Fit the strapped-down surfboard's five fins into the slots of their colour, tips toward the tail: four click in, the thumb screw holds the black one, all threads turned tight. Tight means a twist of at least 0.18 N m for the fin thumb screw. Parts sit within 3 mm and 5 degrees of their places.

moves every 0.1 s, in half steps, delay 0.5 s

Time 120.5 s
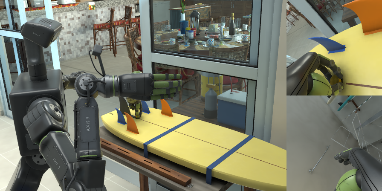C519 R512570480572513568569489428096t515488623i521606624m504606625r487607622l472604602e456633427 L483699713500600500480500402011t520466623i527445624m503436625r490457556l478458551e407626671

L494496499500500500500t501464480i499513494m495529486 B500500500
Lt501465480i499512494m496530485
Lm497531484
L489498499t506464477i497514493m498529486
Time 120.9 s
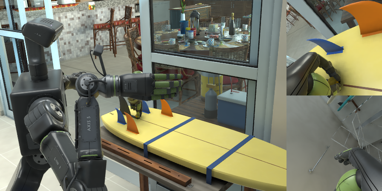C519 R512570480573514567569490428096t515488623i521606624m504606625r487607622l472604602e456633427 L485699713500600500481500402008t514464623i521448622m509434626r490457556l478458551e407627670

Lt505467481i497513494m498526488
Lt502484493i499506498m499512496
Lt499503500i501501499m501499500
Lt499505500i502499499m501497500
